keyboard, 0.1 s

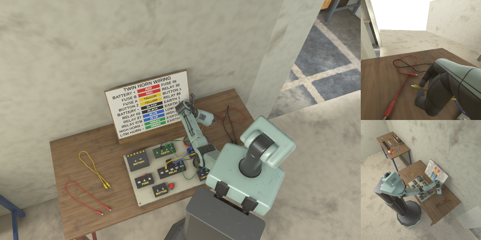R 218 1537 1046, 20 88 43, 91 0 -42, 0, tips 22 42 129, 25 65 131, 8 53 80, -13 50 71. Base. Camera 1574, 2 83 56, 100 -3 0

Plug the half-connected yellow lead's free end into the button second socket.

> r2 s1 q1
